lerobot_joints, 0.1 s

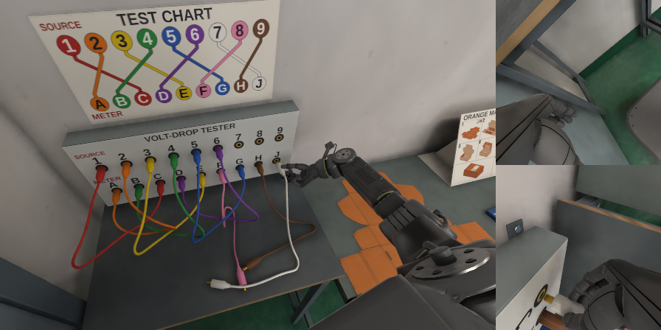R joints 21 43 -15 52 109 -66 88, 552 -376 975, 60 79 8, 1 9 -100, 13, tips 13 26 104, 19 52 105, 5 53 104, -8 36 47, -18 35 43. L joints -52 5 0 115 0 -46 0, 123 222 793, -34 7 -94, -94 4 34, 81, tips 13 10 103, 18 -89 104, 3 -90 105, -11 -90 102, -24 -88 86. Torso joints 903. Base. Head -26 47. Camera 123 -36 1573, 61 -30 -73, -43 -90 0
{"right_j1.pos": 20.9, "right_j2.pos": 43.2, "right_j3.pos": -14.7, "right_j4.pos": 51.7, "right_j5.pos": 108.7, "right_j6.pos": -65.8, "right_j7.pos": 88.4, "right_grip.pos": 17, "right_thumb_x.pos": 13.1, "right_thumb_y.pos": 26.4, "right_thumb_z.pos": 104.5, "right_index_x.pos": 19.0, "right_index_y.pos": 51.8, "right_index_z.pos": 104.9, "right_middle_x.pos": 5.3, "right_middle_y.pos": 53.0, "right_middle_z.pos": 104.3, "right_ring_x.pos": -8.1, "right_ring_y.pos": 35.6, "right_ring_z.pos": 47.2, "right_little_x.pos": -18.1, "right_little_y.pos": 34.9, "right_little_z.pos": 42.8, "left_j1.pos": -52.0, "left_j2.pos": 4.8, "left_j3.pos": -0.1, "left_j4.pos": 114.6, "left_j5.pos": 0.1, "left_j6.pos": -45.6, "left_j7.pos": 0.4, "left_grip.pos": 100, "left_thumb_x.pos": 12.8, "left_thumb_y.pos": 10.4, "left_thumb_z.pos": 103.3, "left_index_x.pos": 17.7, "left_index_y.pos": -89.2, "left_index_z.pos": 104.2, "left_middle_x.pos": 3.4, "left_middle_y.pos": -89.6, "left_middle_z.pos": 105.3, "left_ring_x.pos": -10.5, "left_ring_y.pos": -90.1, "left_ring_z.pos": 102.1, "left_little_x.pos": -23.7, "left_little_y.pos": -88.0, "left_little_z.pos": 85.7, "t1.pos": 903.3, "forward.pos": 0.0, "left.pos": 0.0, "turn_left.pos": 0.0, "pan.pos": -25.7, "tilt.pos": 47.0}

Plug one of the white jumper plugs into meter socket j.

{"right_j1.pos": 23.7, "right_j2.pos": 42.2, "right_j3.pos": -15.5, "right_j4.pos": 48.3, "right_j5.pos": 108.0, "right_j6.pos": -66.7, "right_j7.pos": 87.4, "right_grip.pos": 0, "right_thumb_x.pos": 15.7, "right_thumb_y.pos": 44.4, "right_thumb_z.pos": 98.4, "right_index_x.pos": 18.9, "right_index_y.pos": 43.7, "right_index_z.pos": 101.8, "right_middle_x.pos": 4.8, "right_middle_y.pos": 43.6, "right_middle_z.pos": 99.9, "right_ring_x.pos": -8.2, "right_ring_y.pos": 35.1, "right_ring_z.pos": 46.9, "right_little_x.pos": -17.6, "right_little_y.pos": 34.1, "right_little_z.pos": 43.4, "left_j1.pos": -51.9, "left_j2.pos": 4.8, "left_j3.pos": -0.1, "left_j4.pos": 114.6, "left_j5.pos": 0.1, "left_j6.pos": -45.6, "left_j7.pos": 0.4, "left_grip.pos": 100, "left_thumb_x.pos": 12.8, "left_thumb_y.pos": 10.4, "left_thumb_z.pos": 103.3, "left_index_x.pos": 17.8, "left_index_y.pos": -89.2, "left_index_z.pos": 104.2, "left_middle_x.pos": 3.4, "left_middle_y.pos": -89.6, "left_middle_z.pos": 105.3, "left_ring_x.pos": -10.6, "left_ring_y.pos": -90.1, "left_ring_z.pos": 102.1, "left_little_x.pos": -23.7, "left_little_y.pos": -88.0, "left_little_z.pos": 85.7, "t1.pos": 903.3, "forward.pos": 0.1, "left.pos": 0.0, "turn_left.pos": 0.0, "pan.pos": -25.7, "tilt.pos": 47.0}
